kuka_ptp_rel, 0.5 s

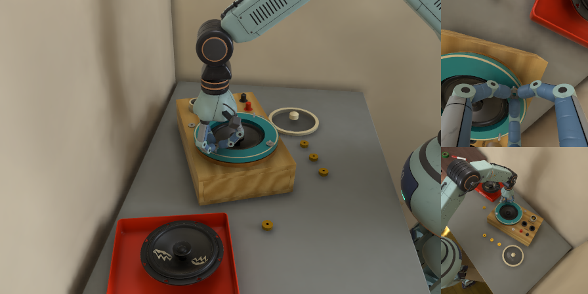R joints -16 40 84 -1 53 3, 553 159 129, 0 0 -100, 97 24 0, 13, tips 0 -15 132, 13 7 132, -13 7 132. Torso joints 318. Base. Camera 318 918 688, 23 -78 -58, -96 -28 1

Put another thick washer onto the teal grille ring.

PTP_REL {A1 0.02, A2 0.29, A3 0.11, A4 0.00, A5 -0.40, A6 -0.02}
GRIP(0.0)
SET_middle({middle_x 0.0, middle_y -1.1, middle_z -1.0})
